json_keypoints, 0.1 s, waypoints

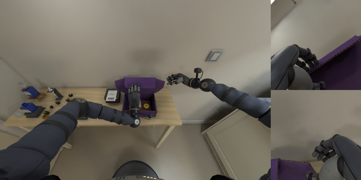R 627 -241 227, 18 83 -53, 98 -21 1, 34, tips 15 23 124, 21 71 126, 4 72 125, -12 72 122, -27 74 109. L 582 -12 196, 99 -1 -14, -14 0 -99, 42, tips 15 -21 125, 21 -78 124, 5 -78 124, -13 -75 122, -27 -74 109. Base. Head 0 46. Camera 130 0 648, 70 0 -72, 0 -100 0
{"right": {"points": [604.9, -340.2, 290.8, 600.2, -235.3, 226.7, 653.0, -246.4, 227.4], "thumb": [14.7, 22.6, 124.4], "index": [20.9, 71.3, 125.5], "middle": [3.9, 71.8, 125.1], "ring": [-12.2, 72.0, 121.7], "little": [-27.3, 74.0, 108.8]}, "left": {"points": [463.1, -10.2, 213.3, 577.4, -11.7, 165.6, 586.3, -11.5, 226.5], "thumb": [14.6, -21.4, 124.7], "index": [21.3, -78.0, 124.0], "middle": [5.0, -78.0, 124.2], "ring": [-12.7, -74.8, 122.0], "little": [-27.4, -73.7, 109.4]}, "base": [0.0, 0.0, 0.000], "head": [-0.001, 0.801]}

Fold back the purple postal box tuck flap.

{"right": {"points": [605.3, -339.5, 291.5, 600.3, -235.2, 226.3, 653.5, -246.3, 227.2], "thumb": [14.9, 22.7, 124.3], "index": [20.9, 71.0, 124.8], "middle": [3.7, 72.3, 125.7], "ring": [-12.2, 71.9, 121.7], "little": [-27.2, 73.8, 108.8]}, "left": {"points": [414.7, -9.7, 242.3, 529.8, -11.5, 198.5, 537.4, -11.2, 252.8], "thumb": [14.5, -21.9, 124.7], "index": [21.4, -71.4, 125.3], "middle": [5.9, -70.7, 124.1], "ring": [-12.6, -69.8, 121.7], "little": [-27.2, -74.5, 108.9]}, "base": [0.0, 0.0, -0.001], "head": [0.001, 0.800]}
